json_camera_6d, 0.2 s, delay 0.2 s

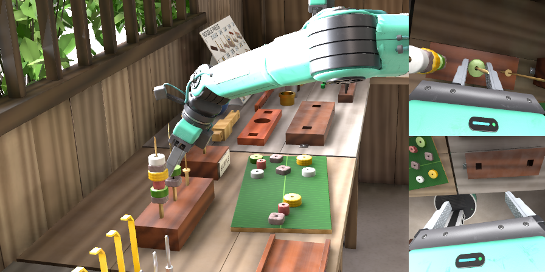R 315 -278 1686, 6 94 32, 17 -33 93, 110. L -70 64 1305, -42 80 42, 28 -32 90, 34. Camera 608, -6 -94 -32
{"right": {"position": [0.315, -0.278, 1.686], "rotation": [-0.983, 0.001, 0.182, 0.172, -0.328, 0.929], "gripper": 0.110}, "left": {"position": [-0.070, 0.064, 1.305], "rotation": [-0.861, -0.501, 0.090, 0.283, -0.324, 0.903], "gripper": 0.034}}

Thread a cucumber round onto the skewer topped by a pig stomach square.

{"right": {"position": [0.315, -0.278, 1.685], "rotation": [-0.983, 0.001, 0.182, 0.172, -0.328, 0.929], "gripper": 0.110}, "left": {"position": [-0.069, 0.074, 1.309], "rotation": [-0.861, -0.501, 0.090, 0.283, -0.324, 0.903], "gripper": 0.032}}
